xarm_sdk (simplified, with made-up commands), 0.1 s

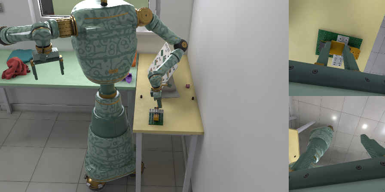R 361 -391 527, 1 0 -100, 0 -100 0, 110. L 269 269 99, 10 18 -98, 88 -47 0, 31. Base. Camera 1621 -495 1233, -74 36 -57, 42 91 2
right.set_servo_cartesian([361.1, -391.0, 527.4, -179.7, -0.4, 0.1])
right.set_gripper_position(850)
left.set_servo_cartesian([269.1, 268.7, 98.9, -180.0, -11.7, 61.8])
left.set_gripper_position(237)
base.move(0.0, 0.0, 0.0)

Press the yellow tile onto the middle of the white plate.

right.set_servo_cartesian([361.2, -390.8, 527.4, -179.7, -0.4, 0.1])
left.set_servo_cartesian([272.1, 247.6, 89.6, -180.0, -11.6, 61.7])
left.set_gripper_position(0)
base.move(-0.1, 0.1, 0.0)
